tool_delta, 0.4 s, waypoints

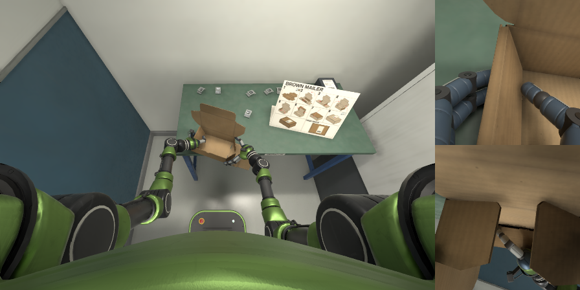R 76 877 433, -76 52 39, -31 23 -92, 126, tips 0 -90 135, 12 91 135, -12 89 136. L -118 884 535, 30 59 75, 94 -6 -33, 30, tips 0 24 145, 12 -23 147, -12 -24 147. Base. Head 0 62. Camera 913, 0 88 47, 100 0 0

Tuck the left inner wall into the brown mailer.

R500500501500501499499t500501502i500498502m500500500 L500498495496497502486t500500500i500503499m500505499 B500500500
